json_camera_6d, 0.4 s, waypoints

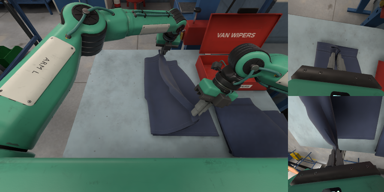R 182 57 462, -37 70 61, 93 21 31, 4. L 107 -245 743, -10 29 95, 99 6 9, 8. Base. Head 0 55. Camera 569, 0 -57 -82
{"right": {"position": [0.182, 0.057, 0.462], "rotation": [-0.086, -0.683, 0.726, 0.927, 0.213, 0.309], "gripper": 0.004}, "left": {"position": [0.107, -0.245, 0.743], "rotation": [0.029, -0.956, 0.291, 0.995, 0.056, 0.085], "gripper": 0.008}, "base": [0.000, 0.000, 0.000], "head": [0.001, 0.959]}

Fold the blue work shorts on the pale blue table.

{"right": {"position": [0.236, 0.084, 0.500], "rotation": [-0.078, -0.720, 0.689, 0.891, 0.259, 0.372], "gripper": 0.005}, "left": {"position": [0.137, -0.229, 0.764], "rotation": [0.030, -0.958, 0.286, 0.995, 0.057, 0.085], "gripper": 0.006}, "base": [0.000, 0.000, 0.000], "head": [0.001, 0.948]}
